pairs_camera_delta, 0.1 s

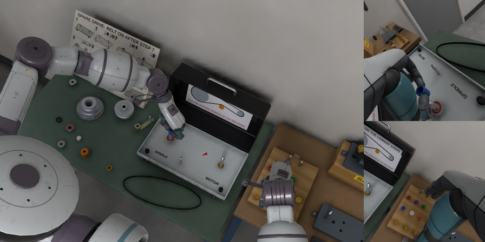R 303 220 1524, -5 49 87, 48 -75 45, 119, tips 21 -14 152, 30 130 154, 6 130 155. L -40 45 1821, -5 50 87, -71 -62 32, 7, tips 24 -38 133, 27 -75 135, 9 -56 78. Base. Camera 2537, 5 -49 -87

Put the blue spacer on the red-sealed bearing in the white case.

R: position x=+0 y=+0 z=+0 thumb thumb_x=+0 thumb_y=+0 thumb_z=+0 | L: position x=+0 y=-11 z=+7 rotation rx=+0.4 ry=-0.2 rz=-0.4 grip=-7 thumb thumb_x=+1 thumb_y=-7 thumb_z=-2 index index_x=+1 index_y=+8 index_z=-3 middle middle_x=+0 middle_y=+0 middle_z=+0 | base forward=+0 left=+0 turn_left=+0.0
